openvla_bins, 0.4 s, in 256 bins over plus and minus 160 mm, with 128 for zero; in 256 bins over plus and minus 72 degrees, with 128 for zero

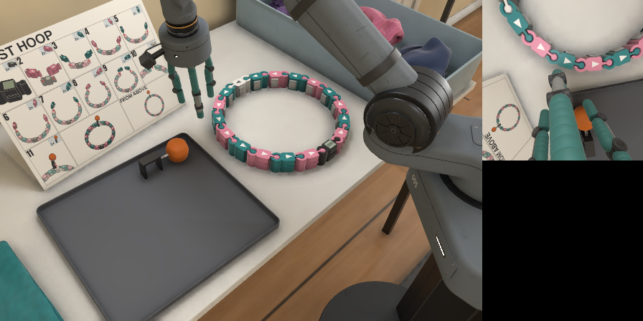R -102 -139 1026, 6 61 79, 95 20 -23, 64. Base. Camera 766, 3 -68 -73

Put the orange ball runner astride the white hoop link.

95 178 98 133 142 139 128 128 128 128
